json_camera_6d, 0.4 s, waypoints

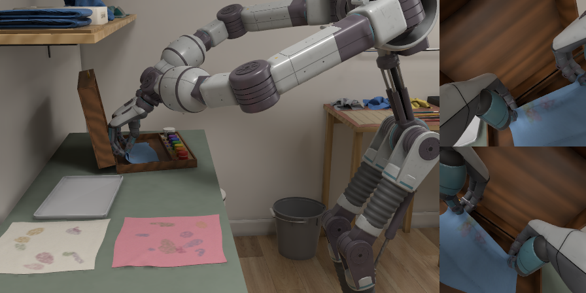R -354 -24 1889, 0 96 29, -95 9 -29, 0, tips 22 52 151, 29 71 154, 6 68 153. L -329 14 1706, -1 96 28, 98 -4 17, 0, tips 22 -53 150, 29 -71 153, 6 -67 152. Base. Camera 553, 0 -96 -29
{"right": {"position": [-0.354, -0.024, 1.889], "rotation": [0.306, 0.273, -0.912, -0.952, 0.086, -0.294], "gripper": 0.000, "thumb": [0.022, 0.052, 0.151], "index": [0.029, 0.071, 0.154], "middle": [0.006, 0.068, 0.153]}, "left": {"position": [-0.329, 0.014, 1.706], "rotation": [-0.175, -0.278, 0.944, 0.984, -0.037, 0.172], "gripper": 0.000, "thumb": [0.022, -0.053, 0.150], "index": [0.029, -0.071, 0.153], "middle": [0.006, -0.067, 0.152]}, "base": [0.000, 0.000, 0.000]}

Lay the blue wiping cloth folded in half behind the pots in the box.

{"right": {"position": [-0.354, -0.024, 1.890], "rotation": [0.306, 0.273, -0.912, -0.952, 0.086, -0.294], "gripper": 0.000, "thumb": [0.024, 0.070, 0.144], "index": [0.029, 0.055, 0.148], "middle": [0.006, 0.063, 0.151]}, "left": {"position": [-0.329, 0.014, 1.706], "rotation": [-0.176, -0.278, 0.944, 0.984, -0.037, 0.173], "gripper": 0.018, "thumb": [0.022, -0.037, 0.153], "index": [0.030, -0.079, 0.155], "middle": [0.006, -0.079, 0.154]}, "base": [0.000, 0.000, 0.000]}
